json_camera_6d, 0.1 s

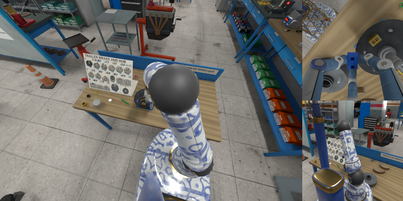R 1 23 726, 0 51 86, -2 -86 51, 20, tips 0 -19 146, 16 9 146, -14 8 146. Base. Head 14 59. Camera 1598, 0 -52 -85
{"arm": {"position": [0.001, 0.023, 0.726], "rotation": [-1.000, 0.018, -0.013, -0.023, -0.858, 0.514], "gripper": 0.020, "thumb": [0.000, -0.019, 0.146], "index": [0.016, 0.009, 0.146], "middle": [-0.014, 0.008, 0.146]}, "base": [0.000, 0.000, 0.000], "head": [0.248, 1.023]}

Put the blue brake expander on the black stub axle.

{"arm": {"position": [-0.005, -0.033, 0.717], "rotation": [-0.990, -0.123, 0.073, 0.143, -0.849, 0.509], "gripper": 0.005, "thumb": [0.000, -0.008, 0.141], "index": [0.001, 0.000, 0.138], "middle": [0.000, 0.000, 0.138]}, "base": [0.000, 0.000, 0.000], "head": [0.248, 1.023]}
